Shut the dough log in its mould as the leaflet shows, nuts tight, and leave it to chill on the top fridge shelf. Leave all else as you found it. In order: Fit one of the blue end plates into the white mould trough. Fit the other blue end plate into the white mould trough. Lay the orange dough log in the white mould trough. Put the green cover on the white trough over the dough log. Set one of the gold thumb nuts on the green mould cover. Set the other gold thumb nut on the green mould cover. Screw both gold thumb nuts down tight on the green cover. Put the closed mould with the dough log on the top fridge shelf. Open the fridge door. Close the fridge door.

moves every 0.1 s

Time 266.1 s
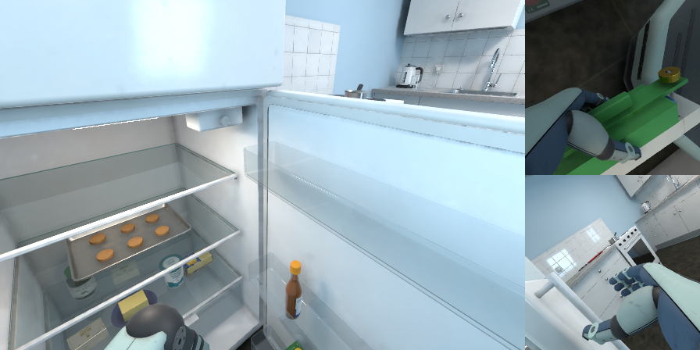C525 R657543253410500544544500590066t513500604i518579605m504578606r489579602e617562199 L463704292468543416459413471062t513495606i518418606m503423606r489423603e458593302 E500525

hold
hold
hold
L500496501
L499489504503497500500
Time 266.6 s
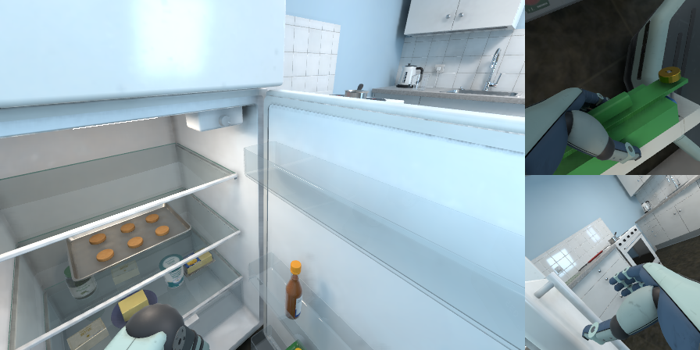C525 R657543253410500544544500590066t513500604i518579605m504578606r489579602e617562199 L463703292468543416459413471062t513495606i518418606m503423606r489423603e458593302 E500525

L498481507506494501500
L496470512509490501500
L495462515511487501500
L495458518512485502500
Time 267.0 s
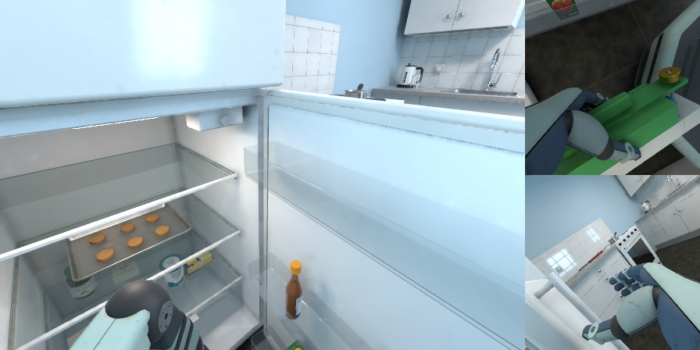C525 R657543253410500544544500590066t513500604i518579605m504578606r489579602e617562199 L462693297479553418465418456062t513495606i518418606m503423606r489423603e454579303 E500525

L495457517512485502500
L495457517513486502500
L495457516513486501500
L495457516512486501500
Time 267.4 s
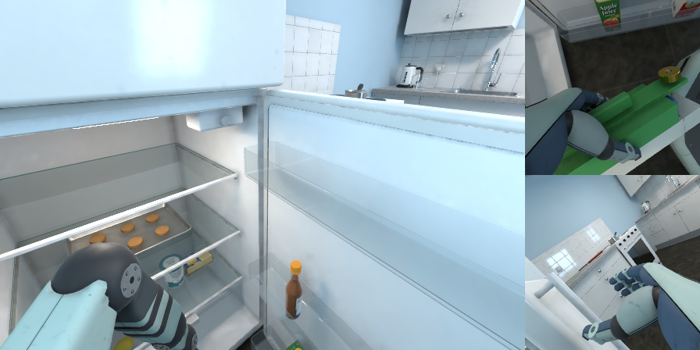C525 R657543253410500544544500590066t513500604i518579605m504578606r489579602e617562199 L461676305494568427479428434062t513495606i518418606m503423606r489423603e448558299 E500525

L495458516512485501500
L495458516512485502500
L496458516512486502500
L496457516513486502500
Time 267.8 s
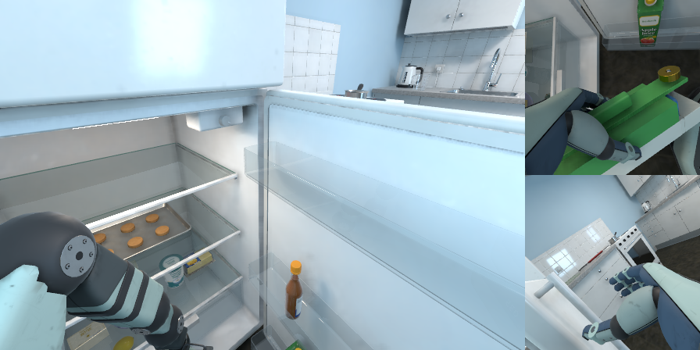C525 R657543253410500544544500590066t513500604i518579605m504578606r489579602e617562199 L460659312507580441496441419062t513495606i518418606m503423606r489424603e444541291 E500525

L495458516513486501500
L495457516512486501500t500466495
L495457515512486501500
L496458515513486501500
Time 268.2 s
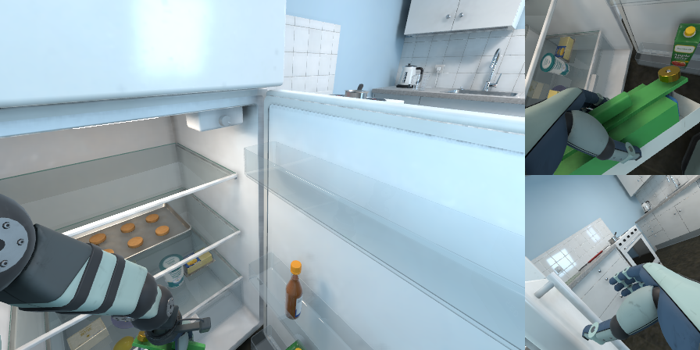C525 R657543254410500544544500590066t513500604i518579605m504578606r489579602e617562199 L459643319516590459515457411062t513496606i518418606m503423606r489424603e443528279 E500525

L496458515513486501500
L496458515512486502500
L496457515512485502500
L496458514512485501500
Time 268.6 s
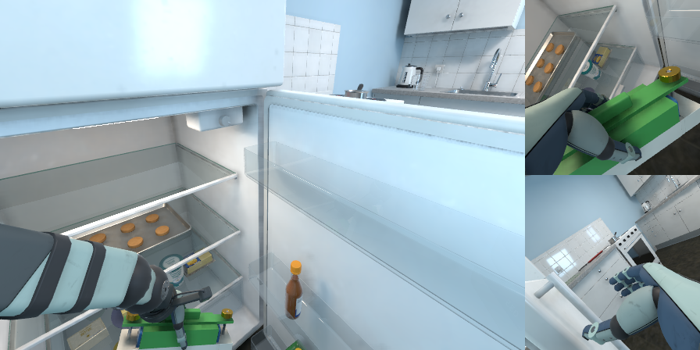C525 R657543254410500544544500590066t513500604i518579605m504578606r489579602e617562199 L457626327521596481536474410062t513496606i518418606m503423606r489424603e445520267 E500525

L497458514513486501500
L497458515513486501500
L497458515513486502500
L497458514513486502500
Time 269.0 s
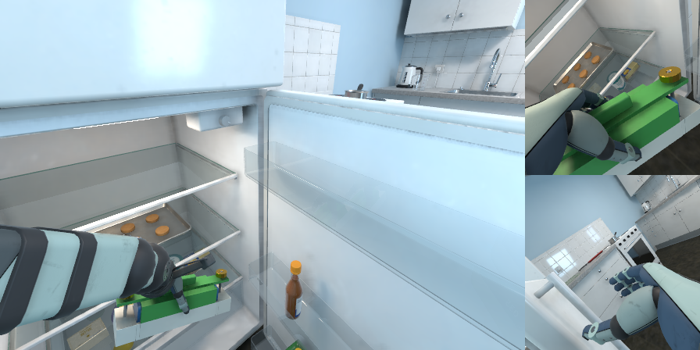C525 R657543254410500544544500590066t513500604i518579605m504578606r489579602e617562199 L456610334520598504555492417062t513496606i518419606m503423606r489424603e451515257 E500525

L497458514513486501500
L497458514513486501500
L497458514512486501500
L497458514512485501500e513500493
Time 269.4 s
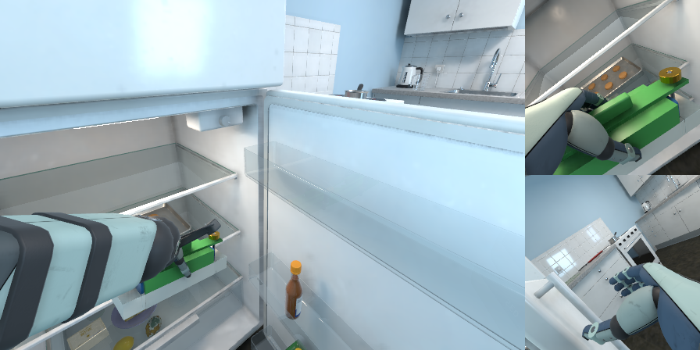C525 R657543254410500544544500590066t513500604i518579605m504578606r489579602e617562199 L455593342516595525571507430062t513497606i518419606m503424606r489424603e458513250 E500525

L497459514513486502500e508501498
L498460513513486502500e505502502
L497460514513486501500e504503507
L492462517513487501500e499504514
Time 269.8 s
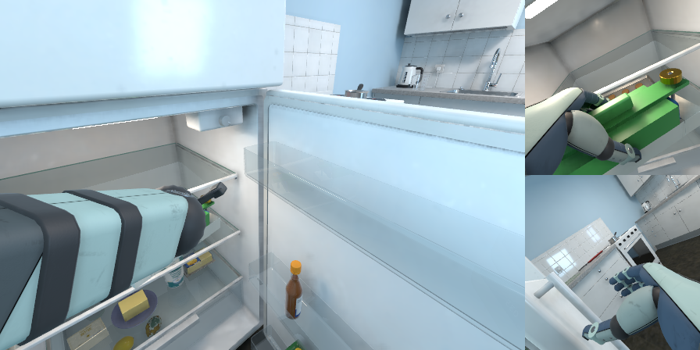C525 R657543254410500544544500590066t513500604i518579605m504578606r489579602e617562199 L454576349506589545584520449062t512497606i518420606m503424606r489425603e460514251 E500525

L485466519511488502500e498506518
L475478522508492503500
L467489524505497504500
L463495524503499504500t501464495m501513498r501507500
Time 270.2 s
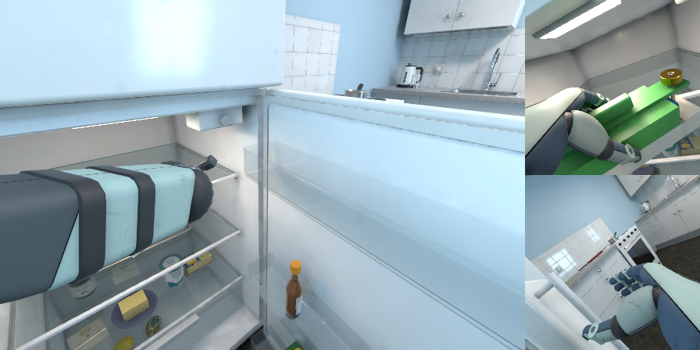C525 R657543254410500544544500590066t513500604i518579605m504578606r489579602e617562199 L444567360496583556588529463062t512497606i518420607m503424606r489425603e457516259 E500525

L462497524502500504500
L462497524502500504500
L463497524502500504500
L463497524502500504500e490511520
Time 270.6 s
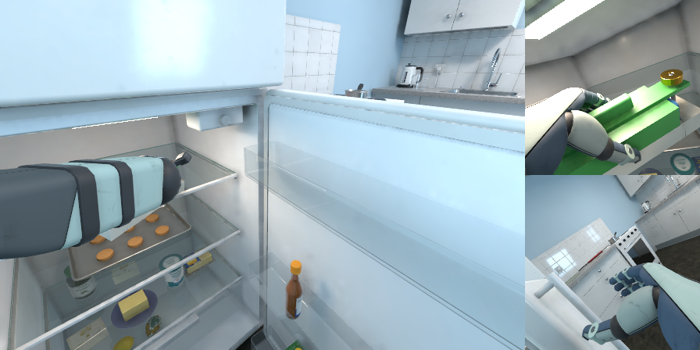C525 R657543253410500544544500590066t513500604i518579605m504578606r489579602e617562199 L427568371491581557587535464062t511497606i518420607m503424606r489425603e451520267 E500525

L463497523502501504500e490512520
L465497522e487513520
L468497520501500501500e486514519
L469498519e485515519
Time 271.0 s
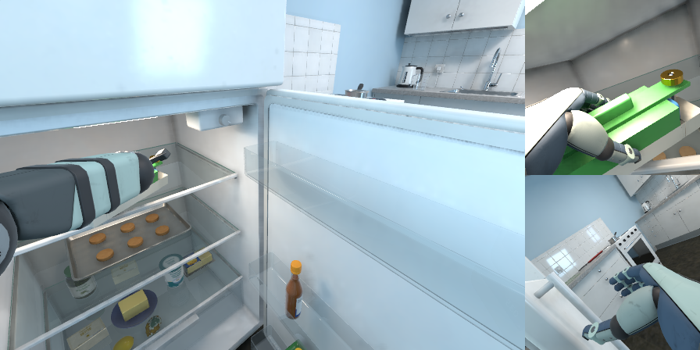C525 R657543253410500544544500590066t513500604i518579605m504578606r489579602e617562199 L414568380489580558585538464062t511497606i518420607m503424606r489425603e446526276 E500525

L470498519500500499500t503464495r500507500e485516519
L470497519e486518519
L470497519500500499500e486521520
L472499517500500498500e486524520
